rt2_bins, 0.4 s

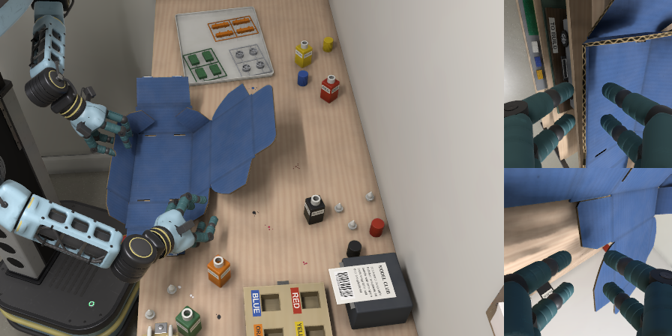R 541 -115 889, 22 87 -44, -65 46 60, 30, tips 18 -23 131, 19 23 131, -19 23 131, -19 -23 131. L 273 37 864, 55 20 -81, 76 28 58, 26, tips 19 21 131, 19 -21 131, -19 -21 131, -19 21 131. Base. Camera 869 -771 1903, -20 61 -77, 95 31 0

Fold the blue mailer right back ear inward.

0 128 128 128 128 128 128 187 128 128 128 128 128 128 128 128 128 128 128 128 128 128 128 128 128 128 227 128 124 128 128 131 128 128 132 128 128 124 128 128 128 128
